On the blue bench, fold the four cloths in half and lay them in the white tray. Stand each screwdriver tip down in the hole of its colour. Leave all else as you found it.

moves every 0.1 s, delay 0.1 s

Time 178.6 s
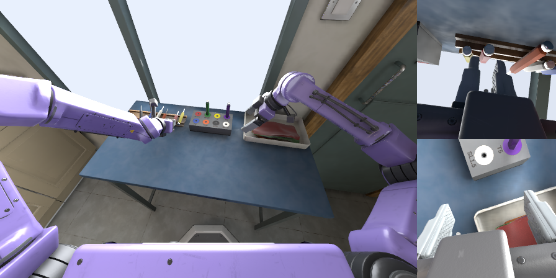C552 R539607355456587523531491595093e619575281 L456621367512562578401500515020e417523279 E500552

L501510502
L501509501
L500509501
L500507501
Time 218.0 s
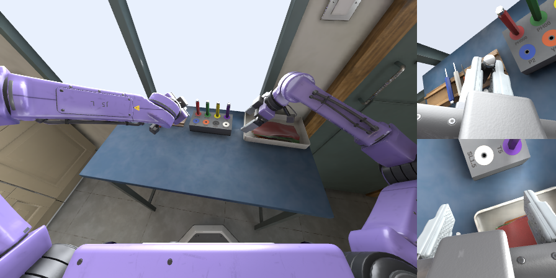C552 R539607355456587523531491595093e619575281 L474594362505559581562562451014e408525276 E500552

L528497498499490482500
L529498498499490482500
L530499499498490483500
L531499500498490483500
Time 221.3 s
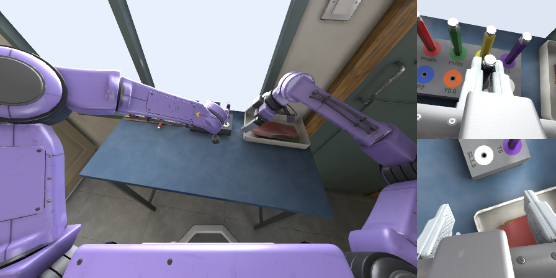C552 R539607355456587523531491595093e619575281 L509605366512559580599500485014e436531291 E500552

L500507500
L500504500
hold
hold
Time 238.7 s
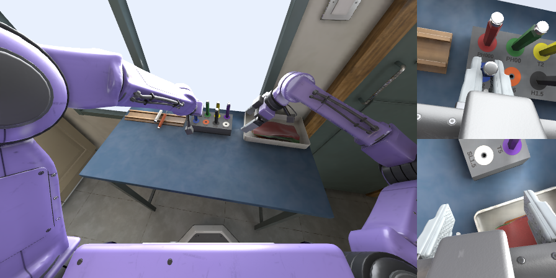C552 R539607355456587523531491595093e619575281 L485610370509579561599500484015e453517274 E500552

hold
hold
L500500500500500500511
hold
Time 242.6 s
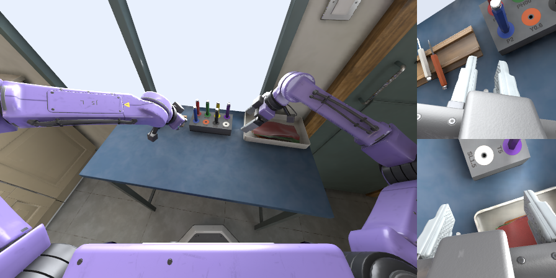C552 R539607355456587523531491595093e619575281 L471603354513575565568541439026e399532275 E500552

L489502503505515513500
L490502502505514514500e491506497
L490502503505514514500
L490503502506514514500
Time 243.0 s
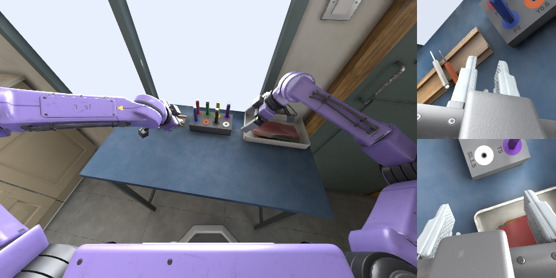C552 R539607355456587523531491595093e619575281 L467604355514573567548554431026e395533274 E500552

L490503503506515513500
L490503502506515513500
L490503503505514514500
L491503502505514514500
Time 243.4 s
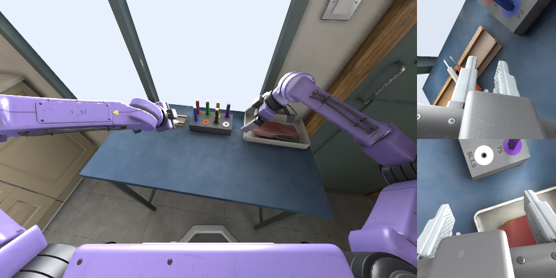C552 R539607355456587523531491595093e619575281 L464605356514570570525566429026e392536272 E500552

L491503503505514514500
L491503502505514513500
L491503503505514513500
L491504502505514513500
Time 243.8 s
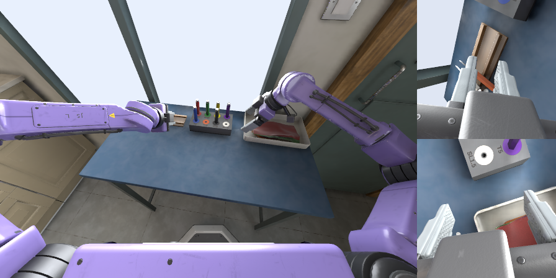C552 R539607355456587523531491595093e619575281 L461606357515568571501572431026e391536271 E500552

L491504503506515514500
L491504502506514514500
L492503502506514514500
L491504502505514514500e493506496
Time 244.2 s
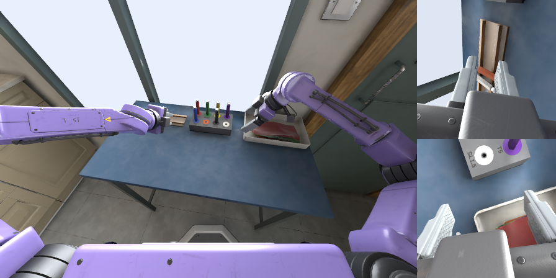C552 R539607355456587523531491595093e619575281 L457607358516566573476575438026e388538269 E500552

L492504503505515514500
L491505503505515513500e491510496
L491504503506514513500e491509496
L491504502506514513500e492507495
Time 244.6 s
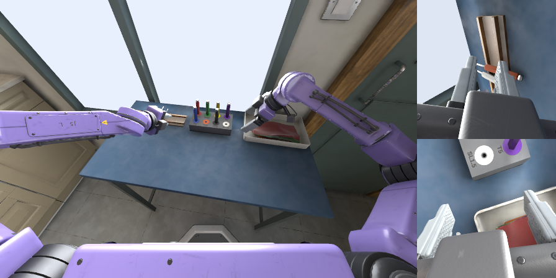C552 R539607355456587523531491595093e619575281 L454609359518565574453572449026e386540268 E500552

L492504502505514514500e495504496
L492505502505514514500e497502496
L492505503505514514500
L491505503506514513500
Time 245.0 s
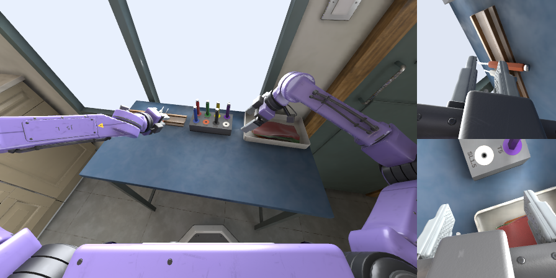C552 R539607355456587523531491595093e619575281 L451611360520563575434565463026e384542266 E500552

L491505503506514513500
L491505503506514514500
L492505504506513515500
L492505505507513515500
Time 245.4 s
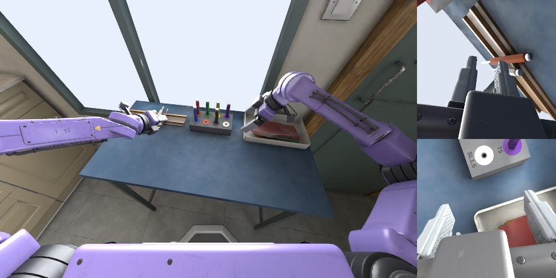C552 R539607355456587523531491595093e619575281 L448612361523561575419555480026e383542265 E500552

L492506506507513514497
L492506507507513514500
L492507507507512514500
L493506508507512515500
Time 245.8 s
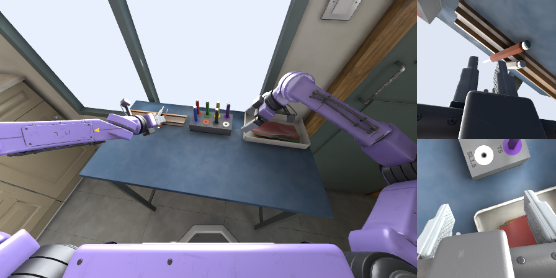C552 R539607355456587523531491595093e619575281 L445614363525560576408540498023e383542265 E500552

L493506508507512515500
L493507509507513515500
L493508509507513514500
L494507508507512513500e498508504
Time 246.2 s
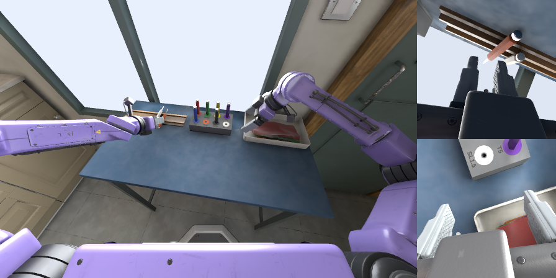C552 R539607355456587523531491595093e619575281 L443617366525558578404522515023e384542267 E500552

L494506508506511512500e496510503
L496505506505509510500e495511502
L496504505504507508500e496509501
L497503503502504505500e497506501
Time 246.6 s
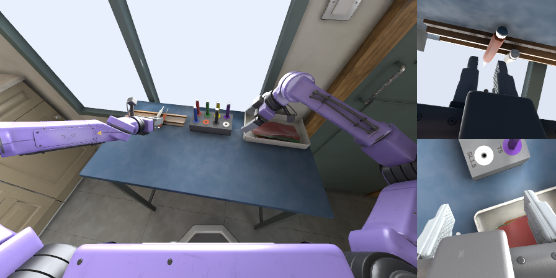C552 R539607355456587523531491595093e619575281 L441619369528556578405505530023e383545268 E500552

hold
hold
hold
hold
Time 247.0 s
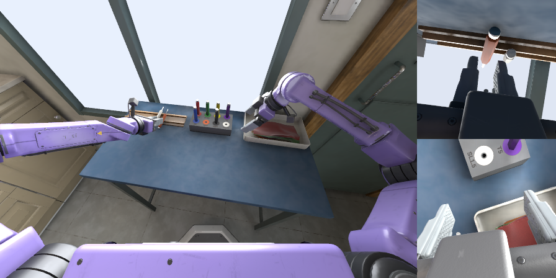C552 R539607355456587523531491595093e619575281 L440620369528556578406500533023e382547268 E500552

L501502500
L501505501500500500497
L500508502
L500511502
L500511502500499500500
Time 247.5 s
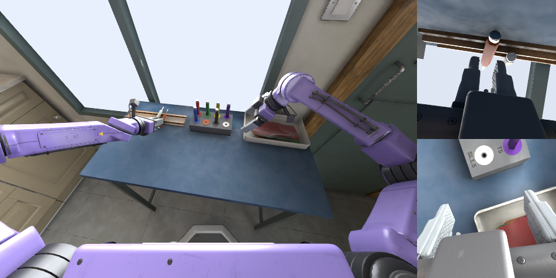C552 R539607355456587523531491595093e619575281 L440622370528556578406500533020e382548269 E500552

L500511502
L500509502e498511503
L501509501e497512502
L501509501e496511501
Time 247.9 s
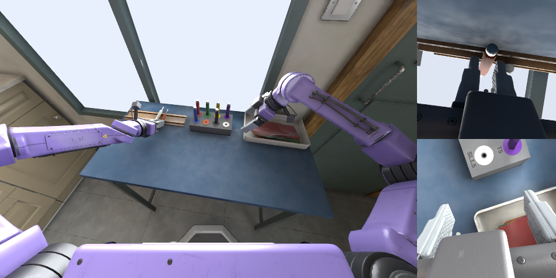C552 R539607355456587523531491595093e619575281 L440625371527556578405500533020e381551270 E500552

L500507501e497511502
L500506500e497509501
L500504500e498505500
Le500503501
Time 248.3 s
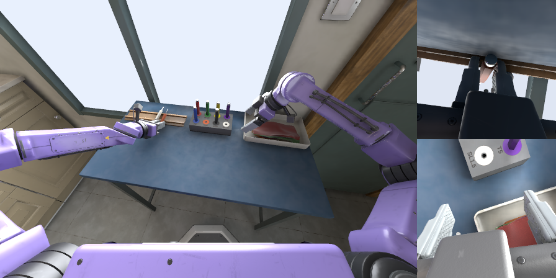C552 R539607355456587523531491595093e619575281 L441628371527556578405500533020e380555271 E500552

hold
L500500500
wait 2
L500500500499500500480
hold
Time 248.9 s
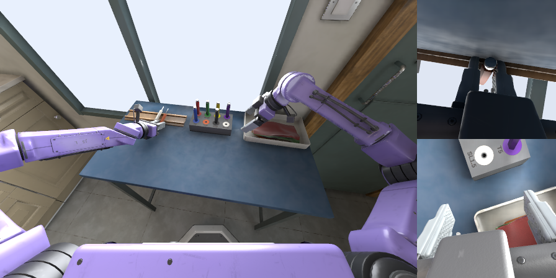C552 R539607355456587523531491595093e619575281 L441629371527556578405500533020e380556271 E500552

hold
hold
hold
hold
L500494500500499499500
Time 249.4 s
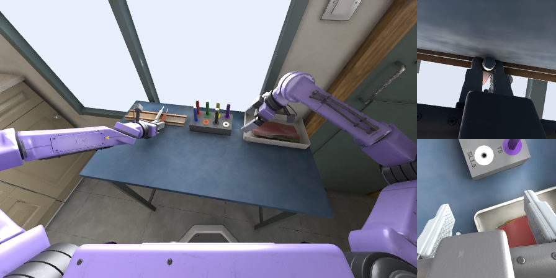C552 R539607355456587523531491595093e619575281 L441629371527557578405501533014e381555271 E500552

L500488500500498498500
L500481500499496496500
L500479500498495494500
L500479500497493491500
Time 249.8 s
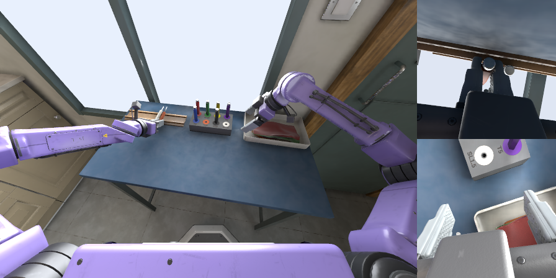C552 R539607355456587523531491595093e619575281 L441624371527556578405504530014e381553270 E500552

L501480499496491489500
L502483499495489487500
L503484498495488485500
L504486498495488485500
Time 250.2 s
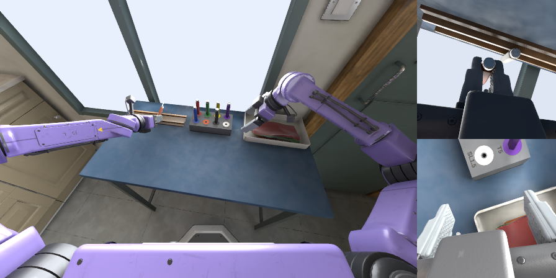C552 R539607355456587523531491595093e619575281 L441618371526556578403519518014e381549268 E500552

L505486497495488485500e496504496
L507487497495488484500e496504496
L508488496495488484500
L508488496495488484500
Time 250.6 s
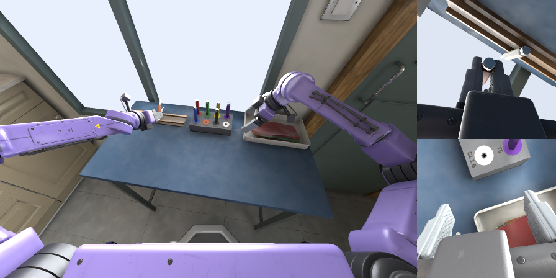C552 R539607355456587523531491595093e619575281 L443613370525556579407538502014e380550267 E500552

L509488495495488485500
L510489495495488485500
L511490495495488485500
L511491495495487484500
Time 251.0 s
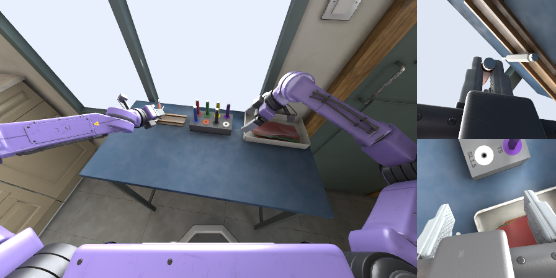C552 R539607355456587523531491595093e619575281 L446609368524556579417554486014e379550266 E500552

L512491494495488484500
L512492494495488484500
L512492495495488485500
L512492495495488485500
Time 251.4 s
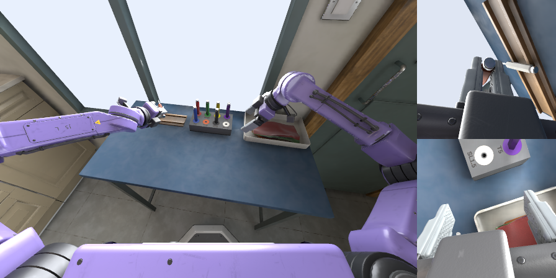C552 R539607355456587523531491595093e619575281 L450606366523557579433568471014e380550267 E500552

L512492495495488485500
L512492495495488484500
L512493495495487484500
L512493496496487484500
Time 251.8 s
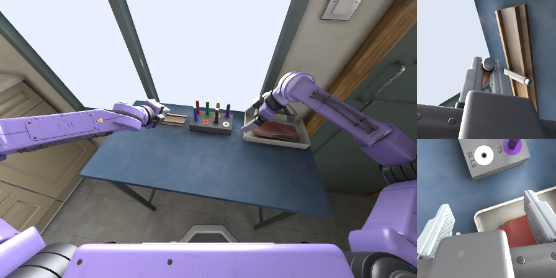C552 R539607355456587523531491595093e619575281 L454603364522557579452577458014e381549268 E500552

L512493496496487485500
L512493497496488485500e503500506
L512492497496488484500
L512492497496488484500
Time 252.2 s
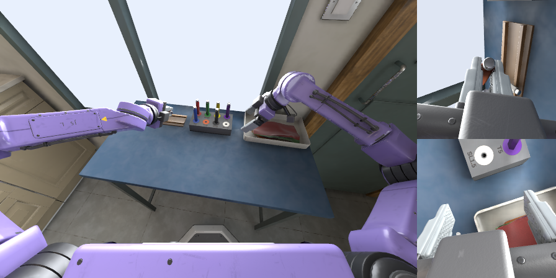C552 R539607355456587523531491595093e619575281 L459601363520557580475581448014e382549270 E500552

L513493497496488484500
L514493497496488484500
L514493497496488484500
L514492498496487484500
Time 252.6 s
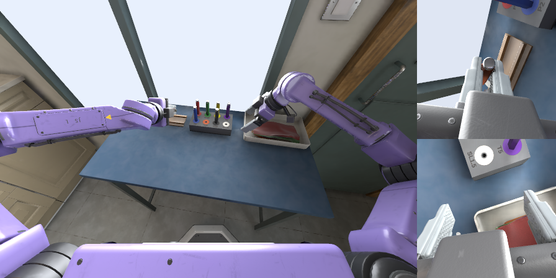C552 R539607355456587523531491595093e619575281 L463598362519557580500581442014e384548272 E500552

L514493498496487485500
L515493498496488485500
L515493498496488484500
L515494498497488484500
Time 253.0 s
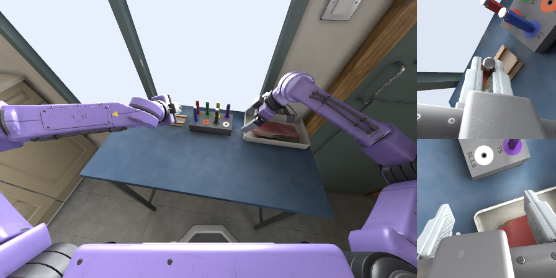C552 R539607355456587523531491595093e619575281 L469596362518557580524576440014e388546275 E500552

L515494498497487484500
L515495498496487485500e511498510
L516495499496488484500
L515495500496488484500
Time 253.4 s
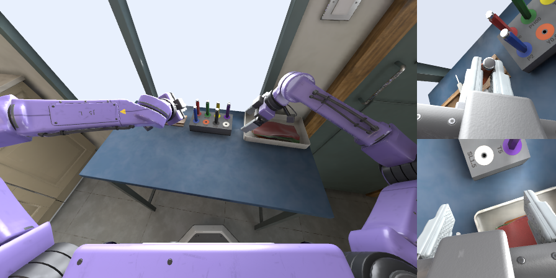C552 R539607355456587523531491595093e619575281 L474593361516557580548567443014e392544279 E500552

L516496499496488484500
L515496499496488484500
L516497499496488484500
L515498500497487484500
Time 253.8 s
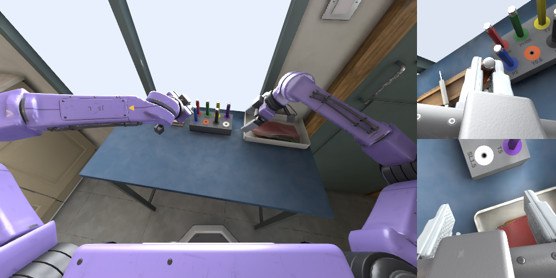C552 R539607355456587523531491595093e619575281 L479592361516558580568552449014e396543282 E500552

L516499500496487485500
L517499502497488485500
L519499504497488484500
L521501507497488484500
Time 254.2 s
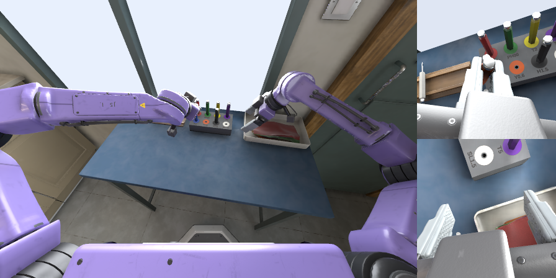C552 R539607355456587523531491595093e619575281 L485591361514558580584536459014e401541285 E500552

L522502510497487484500e522503516
L523502512497487484500
L522502512497488484500
L517502511497488484500
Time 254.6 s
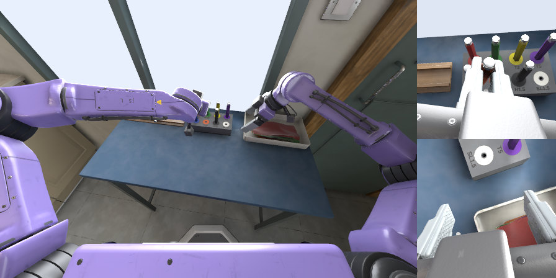C552 R539607355456587523531491595093e619575281 L493592365513559580595516472014e408542290 E500552

L512503507497489486500
L506505504498492490500
L502508501
L500509500
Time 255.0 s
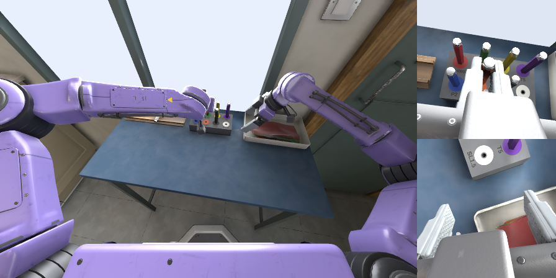C552 R539607355456587523531491595093e619575281 L497594368513559580599501484014e414543294 E500552

L500508500
hold
hold
hold
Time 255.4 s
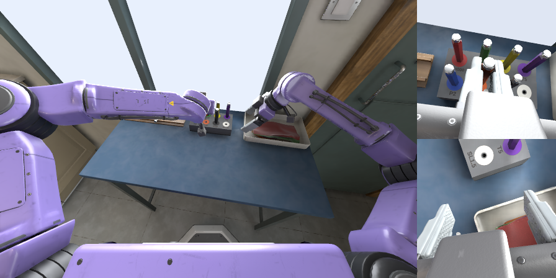C552 R539607355456587523531491595093e619575281 L497596368513559580599500484014e414544294 E500552

L500501499
L500502499
L500503499
L500504500
L500505500
